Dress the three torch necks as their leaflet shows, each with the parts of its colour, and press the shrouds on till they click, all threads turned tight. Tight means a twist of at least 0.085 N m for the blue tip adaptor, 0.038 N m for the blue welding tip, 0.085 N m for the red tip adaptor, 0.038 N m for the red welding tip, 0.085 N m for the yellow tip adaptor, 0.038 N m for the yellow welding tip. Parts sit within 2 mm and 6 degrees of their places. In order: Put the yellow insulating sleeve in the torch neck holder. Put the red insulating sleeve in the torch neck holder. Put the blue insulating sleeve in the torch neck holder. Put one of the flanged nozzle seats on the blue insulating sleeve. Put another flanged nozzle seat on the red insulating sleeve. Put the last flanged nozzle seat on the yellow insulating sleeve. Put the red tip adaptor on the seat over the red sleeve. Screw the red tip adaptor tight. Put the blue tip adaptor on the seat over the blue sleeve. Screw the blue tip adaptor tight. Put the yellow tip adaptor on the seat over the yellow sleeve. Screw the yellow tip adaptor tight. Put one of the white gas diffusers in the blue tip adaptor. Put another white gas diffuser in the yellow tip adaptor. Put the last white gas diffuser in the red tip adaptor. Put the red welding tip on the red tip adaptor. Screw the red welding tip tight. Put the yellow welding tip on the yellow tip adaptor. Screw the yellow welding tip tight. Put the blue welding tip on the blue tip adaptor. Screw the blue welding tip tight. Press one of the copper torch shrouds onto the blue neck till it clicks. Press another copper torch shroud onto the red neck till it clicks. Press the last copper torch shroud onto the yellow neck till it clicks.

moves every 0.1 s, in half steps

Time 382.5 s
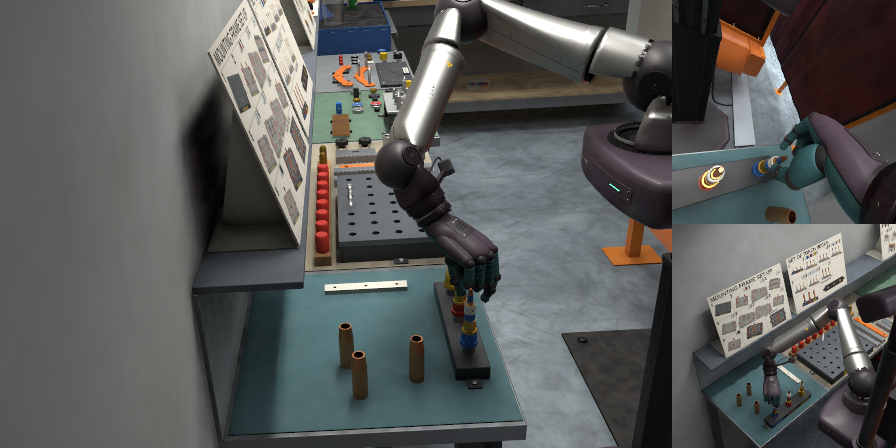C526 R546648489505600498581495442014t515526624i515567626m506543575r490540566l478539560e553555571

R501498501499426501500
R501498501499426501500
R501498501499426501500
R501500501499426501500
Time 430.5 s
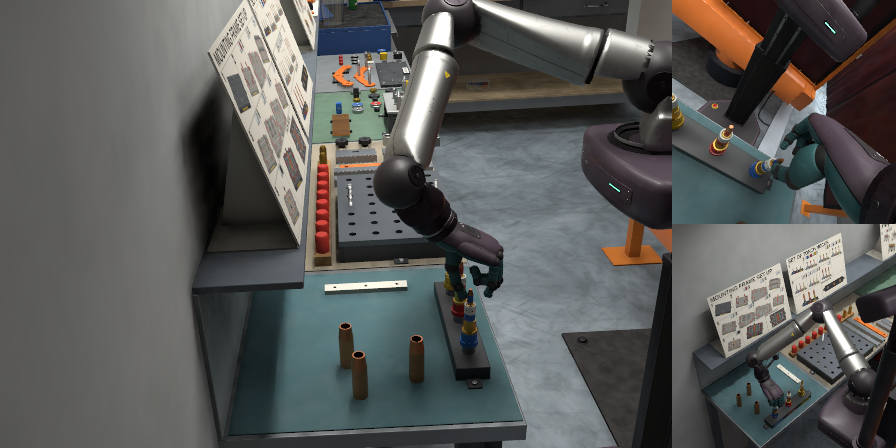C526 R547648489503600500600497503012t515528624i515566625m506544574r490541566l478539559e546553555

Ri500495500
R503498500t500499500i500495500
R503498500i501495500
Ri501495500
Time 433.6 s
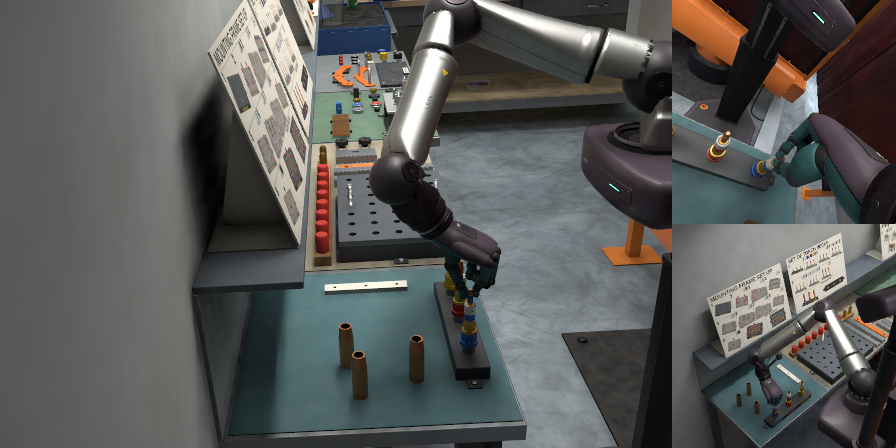C526 R547648489504600501599496487000t513532624i517548625m506545563r490543556l478542551e547553558

R503498503500528500500t504520493i503483492m500500499
R503498503501528499500t504516495i502488494
R503498503501528499500t505514496i502490495
R504498502500528500500t505516495i502488494
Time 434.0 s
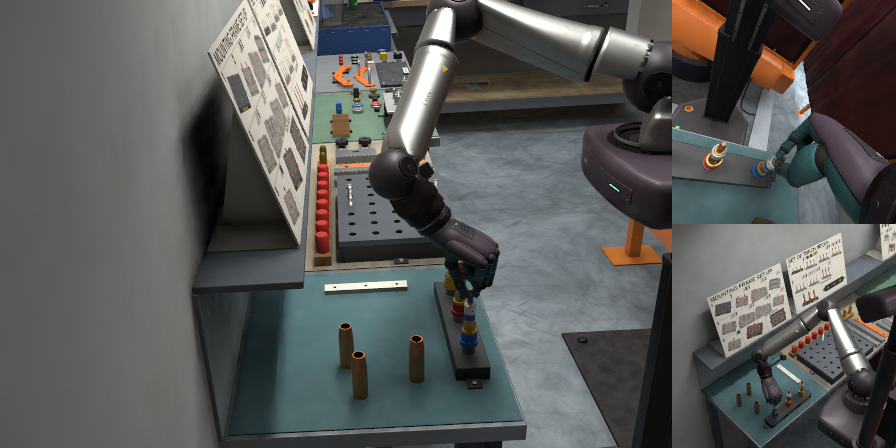C526 R547648489505600501596496471000t512532624i518549624m506545562r490543556l478542551e549552561

R501498501500528500500t506519494i503484493m500500501
R501498501500528500500t507522492i503482491
R501498501501528499500t508525491i504479490
R501498501501528499500t508518494i503486493
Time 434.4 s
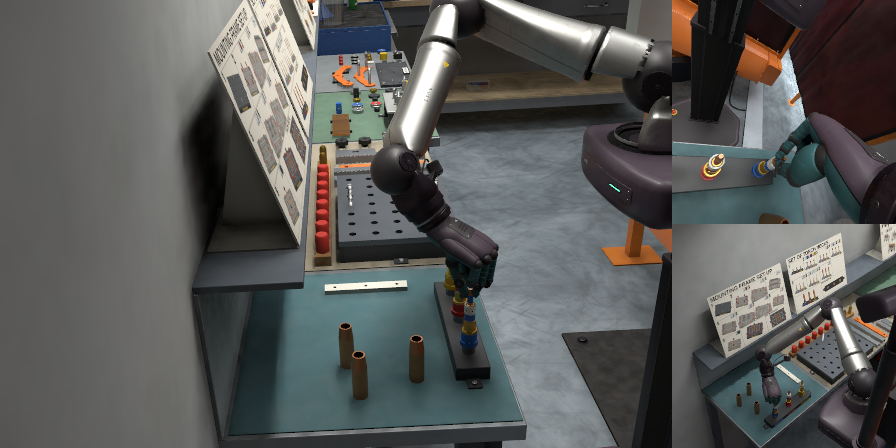C526 R547648489505600500590496456000t511533624i517548624m506545563r490543556l478542551e550551565

R501498501500528500500t508514496i501490496m500500499
R503500500499492501500i502491496
Rt501512497i501494498
R502500496
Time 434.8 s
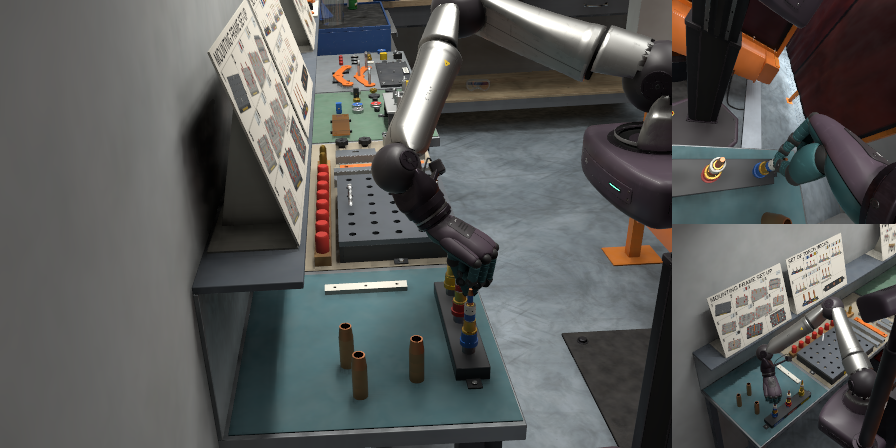C526 R547648490505600500590496456000t516535624i518544623m506545562r490543556l478542551e551551566

Ri501492496m500500501
Rt501516495i502489495
Rt501514496i502491496r500500501
R500500497500500500500t501506498i500503500m500499504r500500503l500499501
Rt500495500i498516502m500500506r500499506l501498506
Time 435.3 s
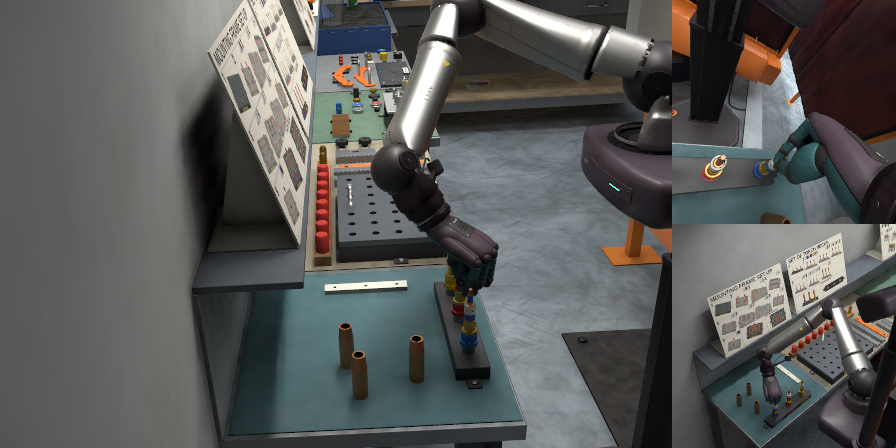C526 R547648490505600500590496457000t515535624i518546624m506544565r490543557l478541551e551551565

Rt500491500i497522503m500498509r500498506l501497506
Ri497520501m500499508l501499507
Rt499493500r500499502
Rt500498500i500503499r500500502
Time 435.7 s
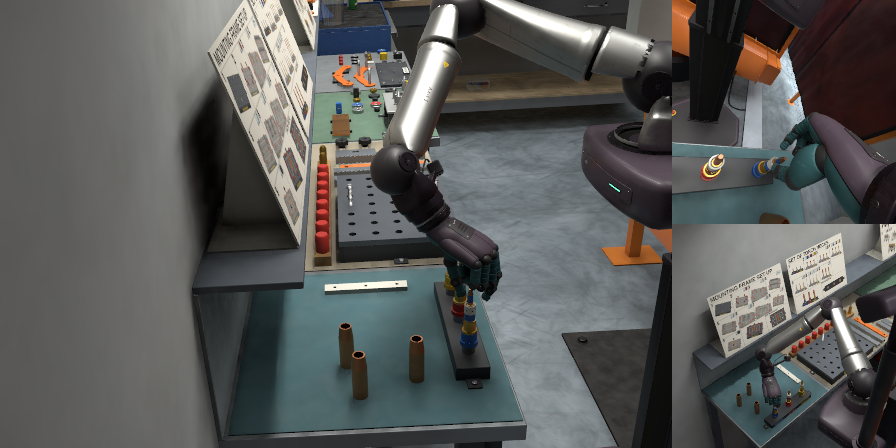C526 R546648489505600500590496457013t515527624i515567625m506543573r490541563l479539558e551552565

Ri500501500l500500501
Rr500500502
hold
Rr500499501
Rr500499501
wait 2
R499502499500500506500t500505500i500496500
R497504497500500511500
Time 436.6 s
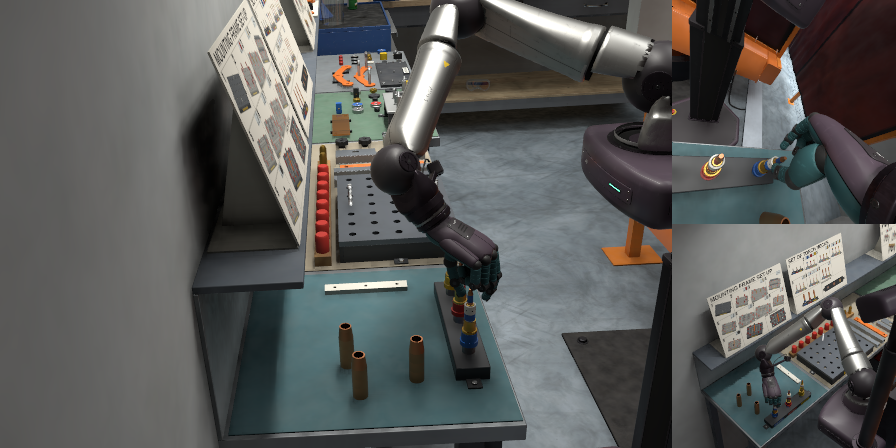C526 R546648489504600500590497457011t515528624i515566625m506543574r490540566l479539559e551551565

R497504497i500496500
Rt500499500i499500500
Rt500504499i500496499m500500499r500500499l500500499
Rt500502500i500497500m500501500r500500501l501500500
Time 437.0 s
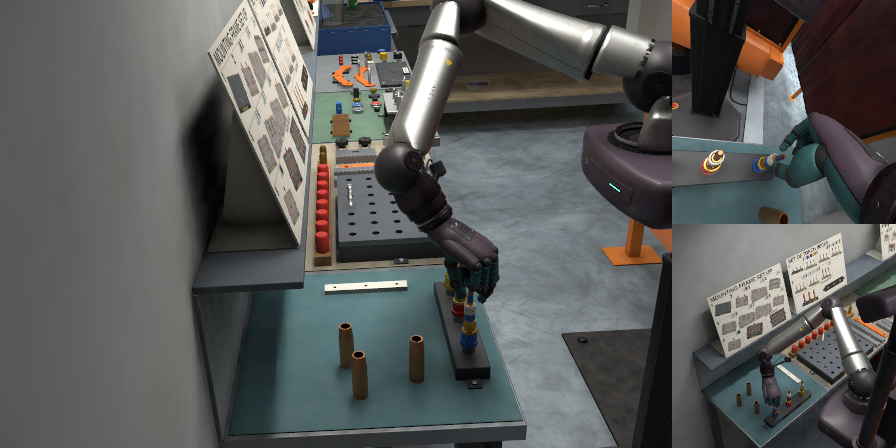C526 R546648489500600500590500457006t515532624i515563625m506543573r490540565l479539559e551550565

Rt500503499i500496499r499500500l500500499
Rt500506498i501494498m500500497r500500497l500500498
Rt500501500i500499500m500500501r499500500l500500501
Rt500504499i500497499m500500499r500500499l500500499
Ri500498500m500500497r500501498l500501498
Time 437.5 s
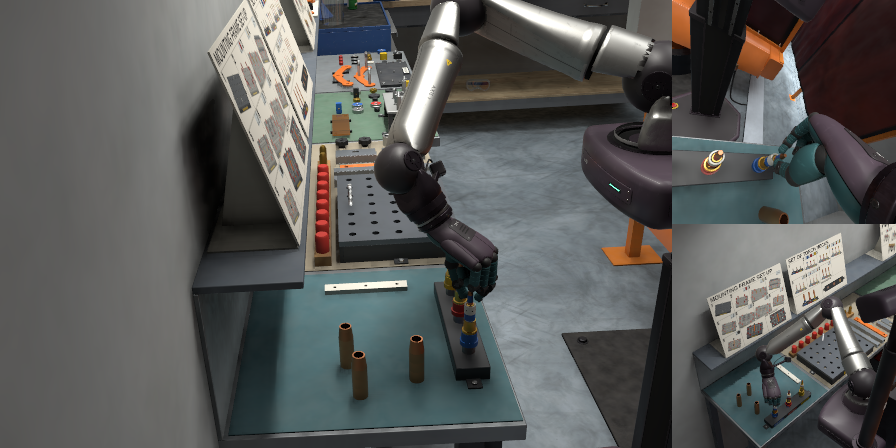C526 R545648489500600500590500457002t515535623i516559624m507543573r490540565l479539559e551550565

Rt501505499i501496499m500500497r500500497l501500497
Ri500497499m500500497r500500497l501501497
Rt500504499m500500497r500500497l501501498
Ri500498500l500500498
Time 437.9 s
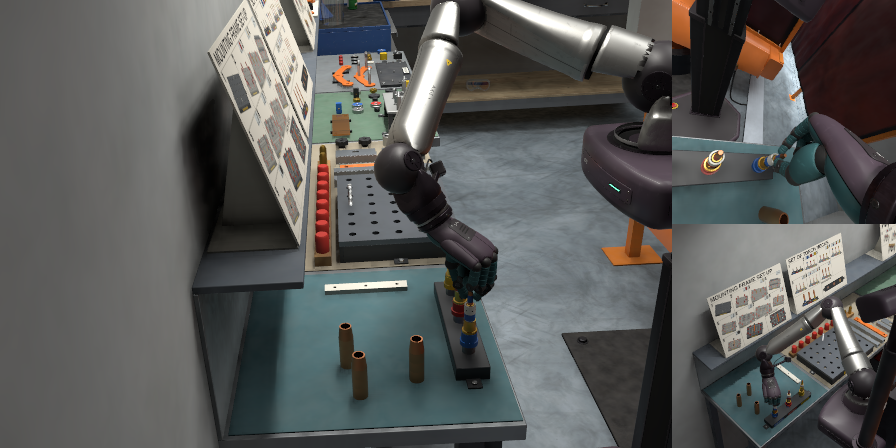C526 R545648489500600500590500457000t516536623i516556624m507544568r490540561l479540555e551550565

Rt500505499m500500497r500501497l500500498
Rm500500497l500500498
Rt500506499i500497499m500500497r500501498l500501498
Ri500496499r500501498
